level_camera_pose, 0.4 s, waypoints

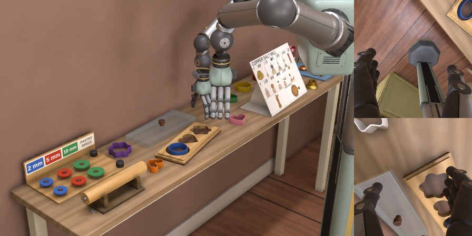R 112 973 2131, -1 100 -1, 55 0 -83, 118, tips 0 -69 145, 23 67 147, 0 67 146, -23 67 146. L 144 716 1600, 0 100 0, 5 0 100, 126, tips 0 76 145, 23 -74 147, 0 -74 147, -23 -74 147. Base. Camera 1879, 0 43 90, 100 0 0
R528743783499600499555500417118t500500500i500500500m500500500r500500500 L536679650500600500505500600126t500500500i500500500m500500500r500500500 B500500500

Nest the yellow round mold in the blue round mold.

R544742817500600499546499411118t500499500m500499500
